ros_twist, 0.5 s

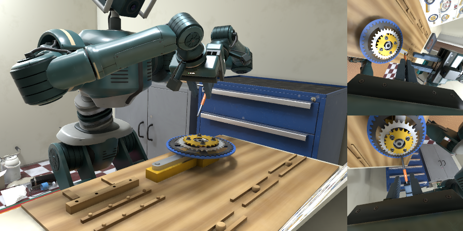R 420 -19 202, -23 66 -71, -94 -33 0, 26. L 403 32 208, 24 -67 -71, 25 -66 71, 4. Base. Camera 875 -647 321, -64 73 -23, 75 67 4

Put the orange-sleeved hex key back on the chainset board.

right_twist: {linear: {x: -0.005, y: 0.019, z: -0.022}, angular: {x: 0.00, y: 0.00, z: 0.00}}
right_gripper: {position: 0.026}
left_twist: {linear: {x: 0.000, y: 0.000, z: 0.000}, angular: {x: 0.00, y: 0.00, z: 0.00}}
left_gripper: {position: 0.000}
cmd_vel: {linear: {x: 0.000, y: 0.000}, angular: {z: 0.000}}
